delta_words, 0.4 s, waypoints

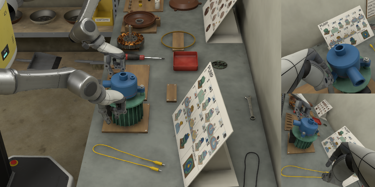R -140 1021 1252, 0 100 0, 75 0 66, 9, tips 16 32 134, 17 69 136, 7 47 81, -11 44 71. L -144 1076 1597, 4 97 -22, -100 4 1, 0, tips 17 -39 134, 17 -63 136, 7 -48 73, -11 -45 65. Base. Camera 1246, -2 59 81, 100 4 0

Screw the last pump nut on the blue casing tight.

R right 0 close 1t500500500i500500500m500500500r500500499 L down 3 cw 7t502476490i505526488m500500499r500500499 B500500500
